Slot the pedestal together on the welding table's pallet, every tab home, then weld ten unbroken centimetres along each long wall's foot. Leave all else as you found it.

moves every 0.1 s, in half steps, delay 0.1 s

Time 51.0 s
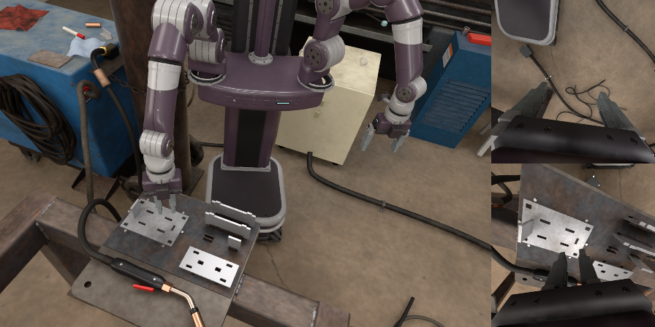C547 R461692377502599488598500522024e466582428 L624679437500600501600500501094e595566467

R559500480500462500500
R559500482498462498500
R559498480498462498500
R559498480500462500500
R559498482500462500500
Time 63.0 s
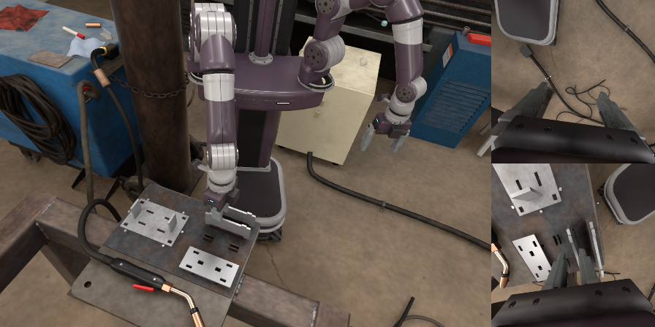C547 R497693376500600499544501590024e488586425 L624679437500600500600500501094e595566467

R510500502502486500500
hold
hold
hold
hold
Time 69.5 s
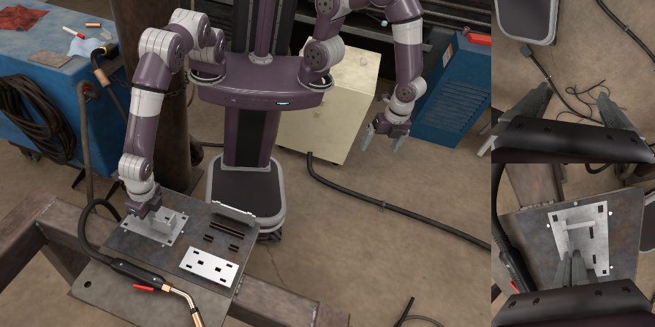C547 R446705376500600500536500593006e459596422 L624679437500600501600500501094e595566467

hold
R500498502500500500510
hold
hold
hold
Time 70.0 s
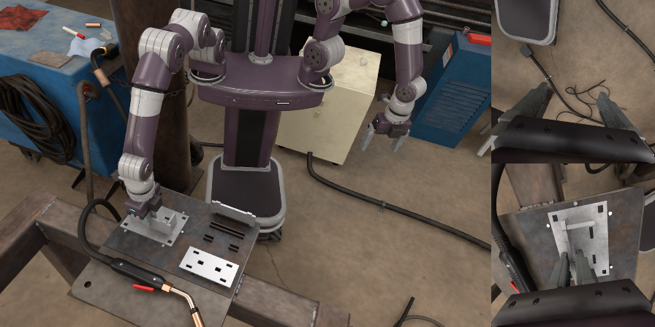C547 R446705376500600500536500593016e459596422 L624679437500600500600500501094e595566467

R500492502
R500478502
R502460502500500500508
R506442502
R522442505
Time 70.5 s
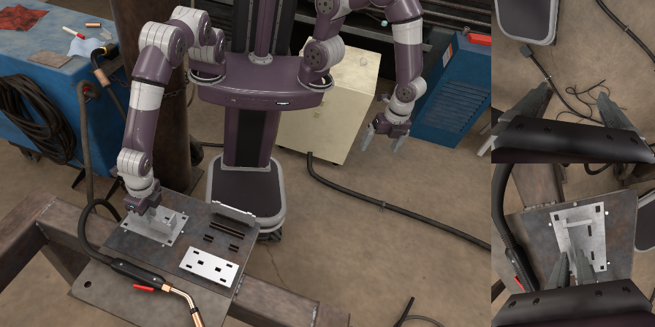C547 R446699376500600500536500593024e459593423 L624679437500600501600500501094e595566467

R554462512
R585486517
R601496519
R607498522
R607498522
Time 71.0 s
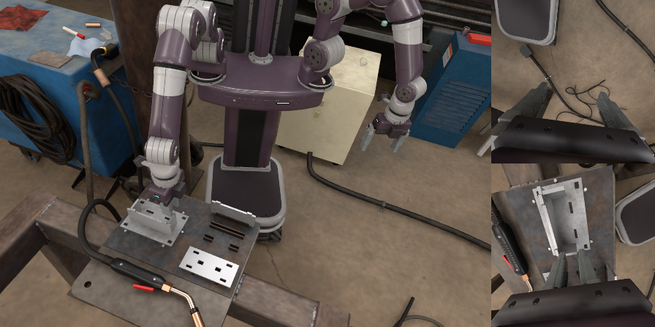C547 R464693379499600500536501593024e469585426 L624679437500600501600500501094e595566467

R607500522
R607500520
R603500520
R595500519
R581500517
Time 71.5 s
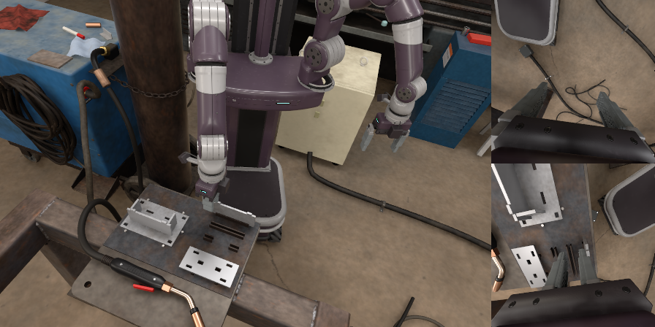C547 R492693384499600500536501593024e485582428 L624679437500600501600500501094e595566467

R559500514
R536498509
hold
R504498502
hold
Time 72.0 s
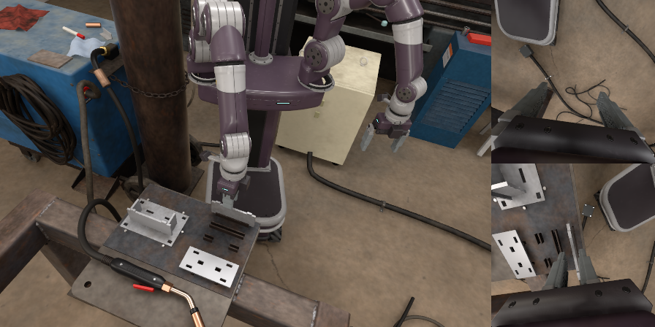C547 R503693386499600500536500593024e493582430 L624679437500600501600500501094e595566467

hold
hold
hold
hold
R506514498
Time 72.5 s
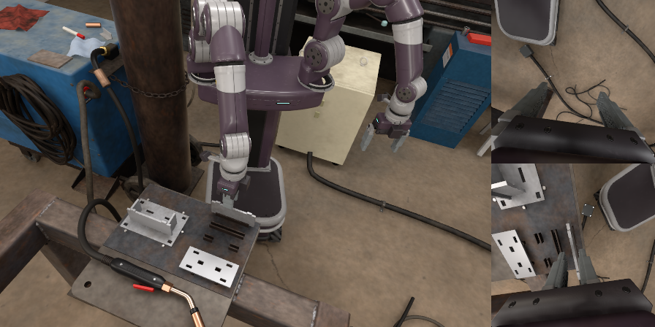C547 R503693386499600500536500593024e493582430 L624679437500600501600500501094e595566467

R514530496
R512540496
R506542498
R502538500
R500532500
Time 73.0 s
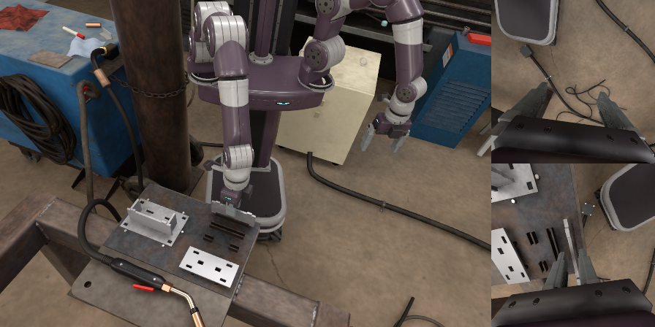C547 R505702385499600500536500593024e495588426 L624679437500600500600500501094e595566467

R498518500
hold
hold
R500498502500500498476
hold
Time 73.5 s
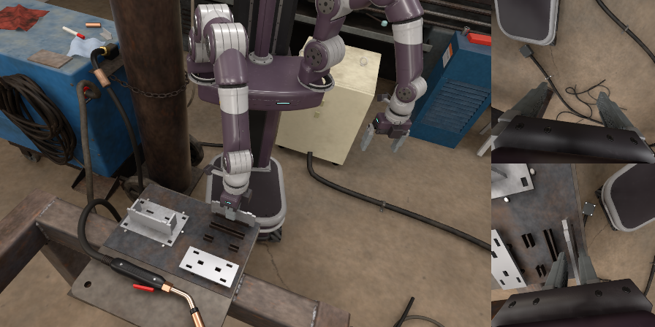C547 R505705385499600500536500593024e495591425 L624679437500600500600500501094e595566467

R498498502
hold
hold
hold
R498480500
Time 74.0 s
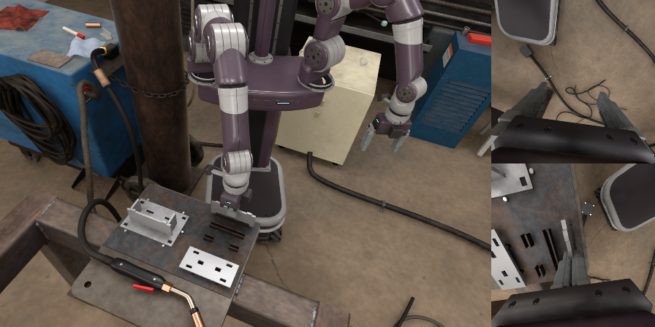C547 R505705385500600501536499593006e495591425 L624679437500600501600500501094e595566467

R498460500
R498432500
R494416500
R478414503
R456430504
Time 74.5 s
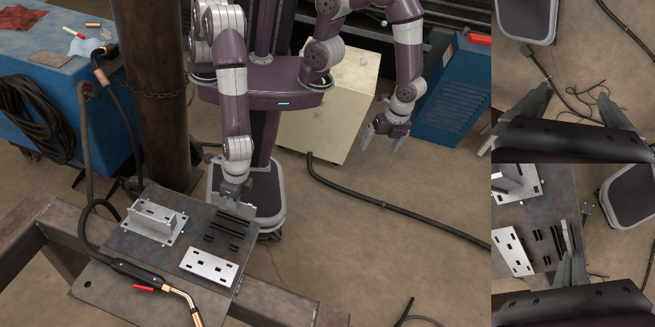C547 R505691385500600500536500593006e494583429 L624679437500600501600500501094e595566467

R428456504
R406478505500500502500
R394492506
R390496506
R390496508
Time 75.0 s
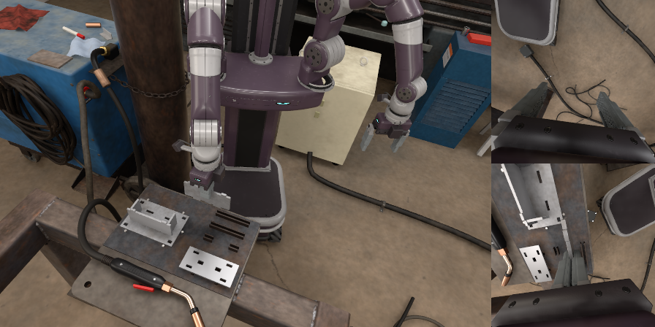C547 R483684386500600500536500593006e483575433 L624679437500600501600500501094e595566467

R390496508
R390498508
R394502508
R416516505
R442534502
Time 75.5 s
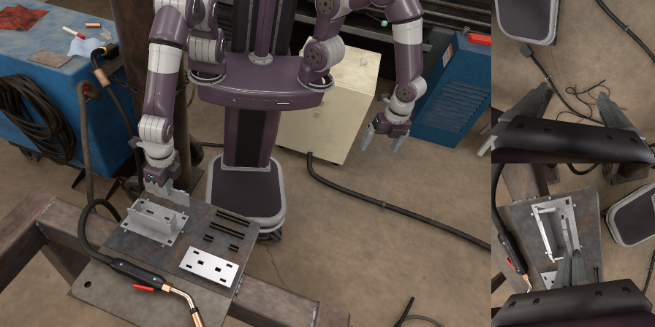C547 R456685387501600500536500593006e467576434 L624679437500600500600500501094e595566467

R468552501
R488560498
R496552498500500502500
R498536498
R500518502
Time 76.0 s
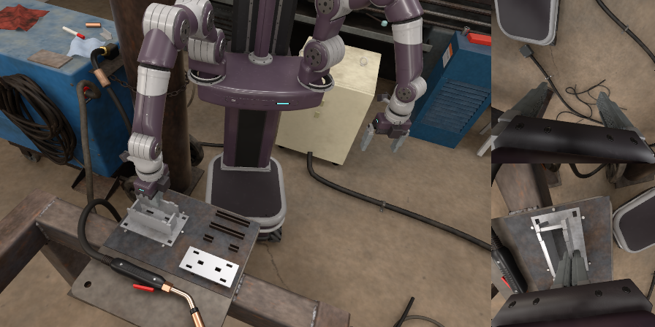C547 R450699387499600500536500593006e462585428 L624679436500600501600500501094e595566467

hold
hold
hold
R500496500
hold
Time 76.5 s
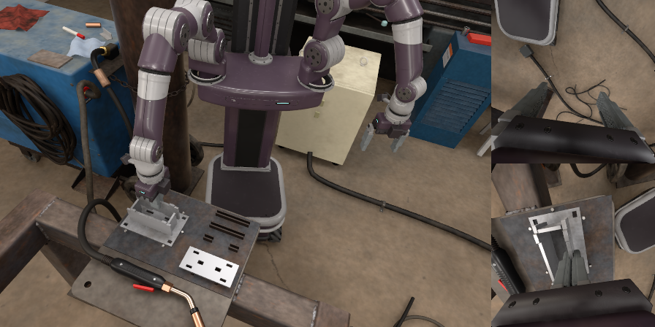C547 R450701387499600500536500593006e461587427 L624679437500600501600500501094e595566467

hold
hold
R500500498
R500504496
R500506496
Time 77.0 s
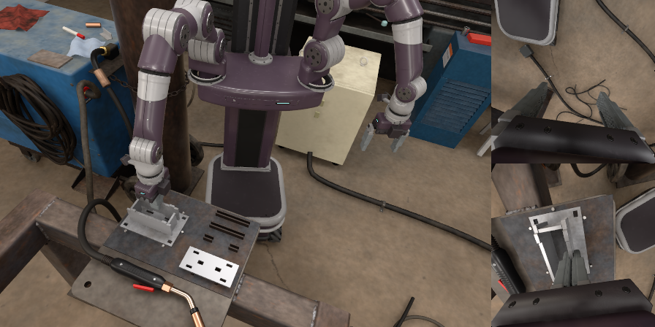C547 R450701386499600500536500593006e461588427 L624679437500600500600500501094e595566467

R500506500
R500506502
R500504502
R500504502
R500504502
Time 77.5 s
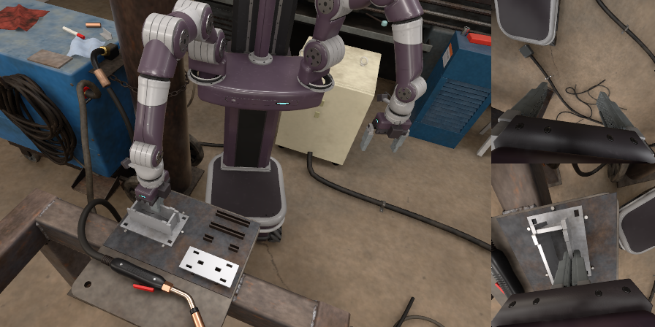C547 R450704386499600500536500593006e461590426 L624679437500600501600500501094e595566467

R500504502
R500504502
hold
hold
hold
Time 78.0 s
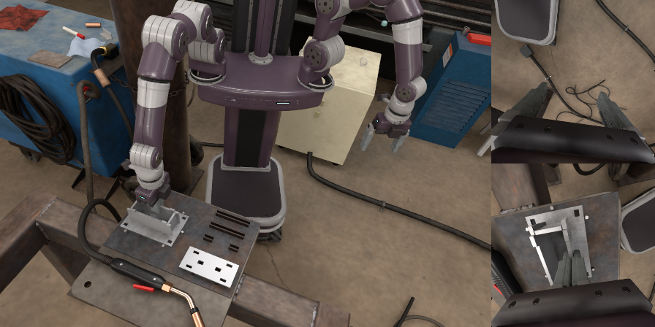C547 R450705386500600500536500593006e461591425 L624679437500600500600500501094e595566467

R500496502500500500500
hold
hold
hold
R500498500500500500510
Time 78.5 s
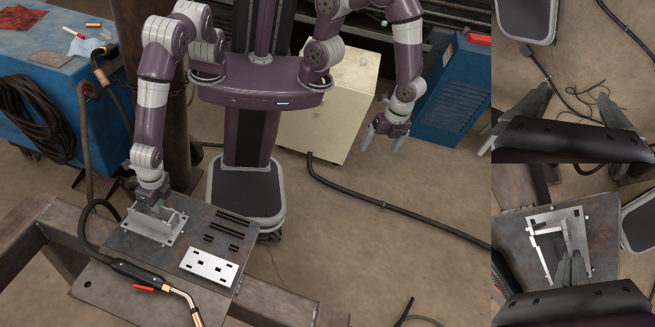C547 R450705386500600500536500593006e461591425 L624679437500600501600500501094e595566467

hold
hold
hold
R500494502
R500478504
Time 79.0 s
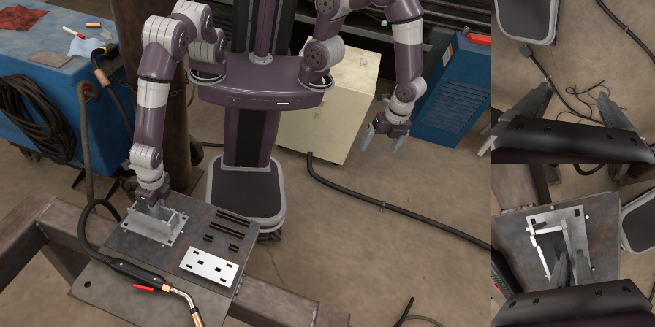C547 R450705386500600500536500593016e461591425 L624679437500600501600500501094e595566467

R500460502500502500540
R504444498500502500540
R516448485498500496540
R539472461494498486538
R560496438489498478500
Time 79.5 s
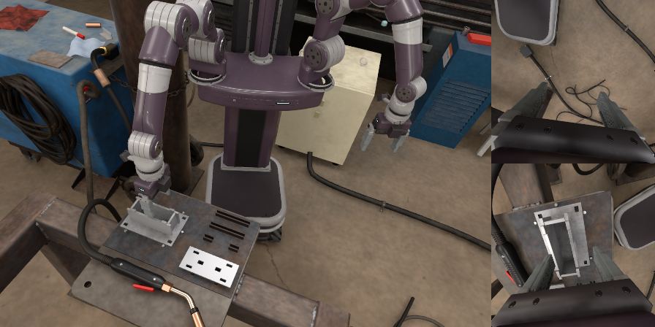C547 R452694384502600498537501593087e462584429 L624679437500600500600500501094e595566467

R573512425489500474500
R577514421487500472500
R579516421485500470500
R575514423485498472500
R570512428485498474500
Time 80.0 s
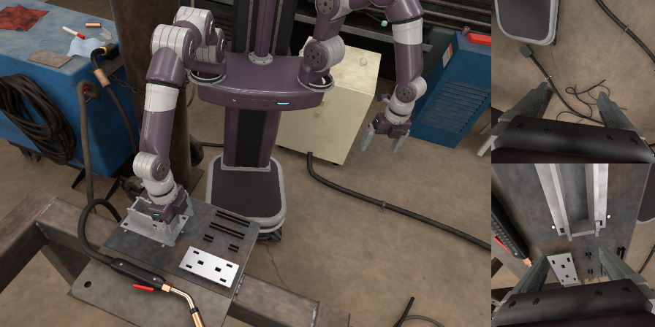C547 R471698364524596489537502593094e466594422 L624679437500600500600500501094e595566467

R560510440487500478500
R543508459491500484500
R527504475494500490500
R512502488496500494500
hold
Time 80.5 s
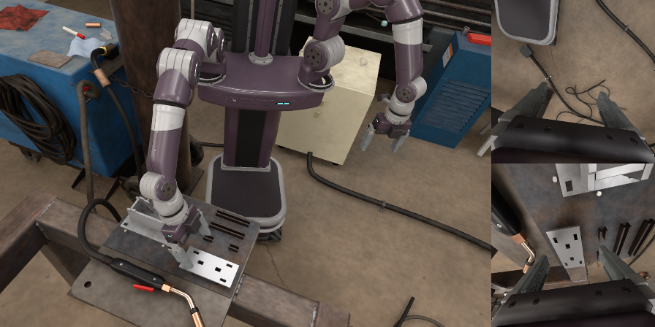C547 R483700352537591482536503593094e469604416 L624679437500600500600500501094e595566468

hold
hold
hold
hold
hold
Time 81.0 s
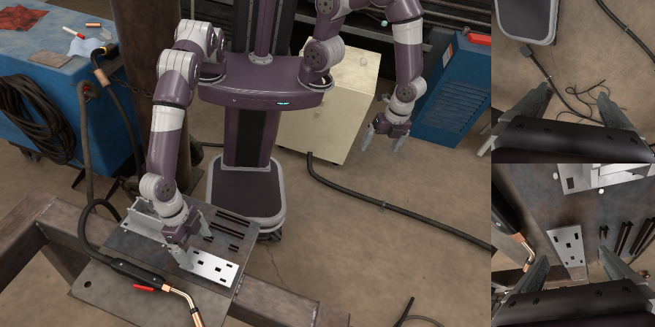C547 R483700351538591482536504593094e468605416 L624679437500600501600500501094e595566467

R508508494
R516518485
R519526481
R519532481
R518534485
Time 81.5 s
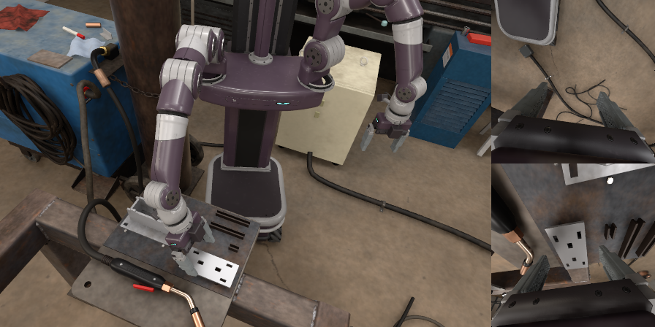C547 R487705348538591482536503593094e470610414 L624679437500600500600500501094e595566467

R514534492
R510530494
R508524496
R504514498
hold
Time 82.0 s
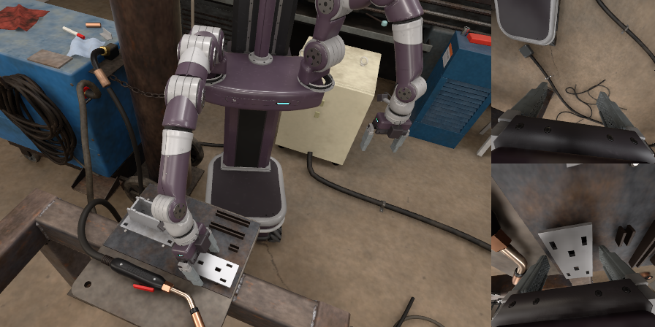C547 R490712346538591482536503593094e472619412 L624679437500600500600500501094e595566468

R502504502498500500460
R502504502498500500460
R500504498498502500460
R500504500498502500490
R500504500498500500490
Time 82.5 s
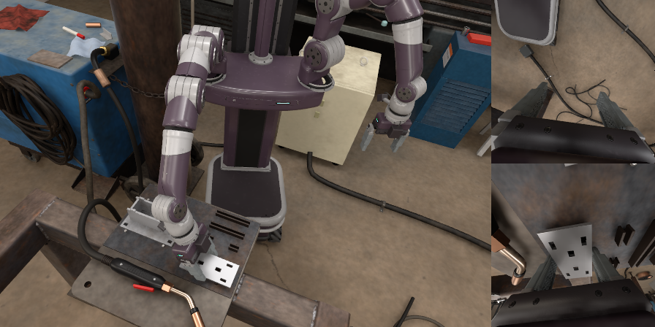C547 R490712346538591482536503593066e472620412 L624679437500600500600500501094e595566467

R500504500498500500490
hold
hold
hold
hold
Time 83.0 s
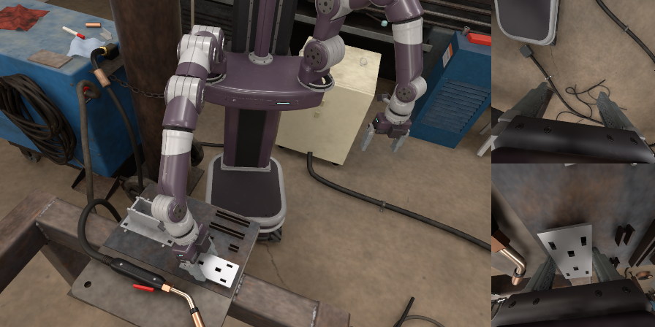C547 R490712346539591482536503593066e472620412 L624679437500600500600500501094e595566467

R498486502
R494466506
R485442517
R473428533
R460424545
